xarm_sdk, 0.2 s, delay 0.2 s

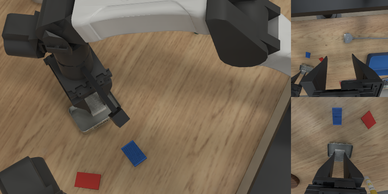R 476 -105 58, 2 -2 -100, 50 87 -1, 27. L 303 141 170, 4 3 -100, -3 100 3, 75. Camera 222 143 877, 20 -34 -92, -88 -47 -2
right.set_servo_cartesian([475.9, -105.0, 57.5, -179.4, 1.4, 149.9])
right.set_gripper_position(304)
left.set_servo_cartesian([303.3, 141.2, 170.5, 178.4, 2.1, -178.6])
left.set_gripper_position(850)

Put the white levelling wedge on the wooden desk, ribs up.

right.set_servo_cartesian([452.8, -140.6, 62.4, -179.3, 1.4, 149.9])
right.set_gripper_position(265)
